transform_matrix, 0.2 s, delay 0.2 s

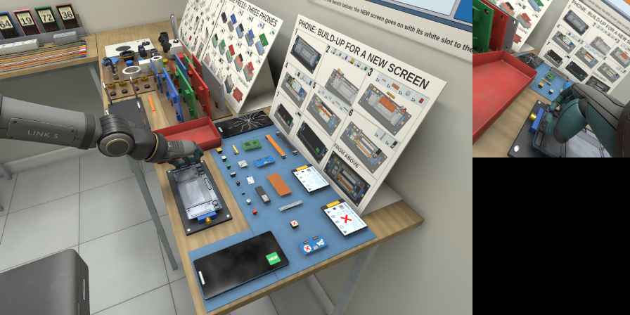R 442 318 29, 14 24 -96, 99 -12 12, 0, tips 15 30 90, 15 49 91, 5 37 58. Base. Camera 366 -216 508, 26 70 -66, 92 -39 -5
matrix: 0.086 0.986 0.141 0.442 0.964 -0.118 0.239 0.318 0.253 0.115 -0.961 0.029; gripper: 0.000; thumb: 0.015 0.030 0.090; index: 0.015 0.049 0.091; middle: 0.005 0.037 0.058
base: 0.000 0.000 0.000

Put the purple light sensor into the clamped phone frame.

matrix: 0.087 0.986 0.141 0.438 0.964 -0.119 0.240 0.318 0.253 0.115 -0.961 0.024; thumb: 0.015 0.031 0.090
